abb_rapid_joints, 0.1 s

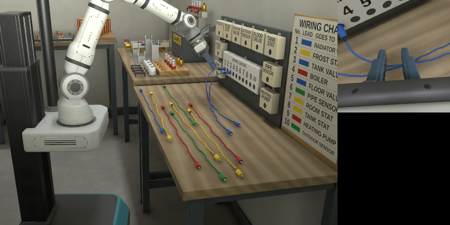R joints -20 18 101 -29 34 50, 656 151 175, 56 -9 -82, -16 -99 -1, 23. Torso joints 333. Base. Camera 417 -1463 526, 2 94 -33, 100 -2 0
MoveAbsJ [-19.9,17.7,100.9,-29.3,33.7,49.8], vmax, fine, tool0;
g_MoveTo 23.4;
Set_torso [332.6];
Set_base [0.0,0.0,0.0];

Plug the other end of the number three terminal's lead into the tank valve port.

MoveAbsJ [-16.8,16.5,103.3,-34.1,36.2,59.1], vmax, fine, tool0;
Set_base [0.1,0.0,0.0];
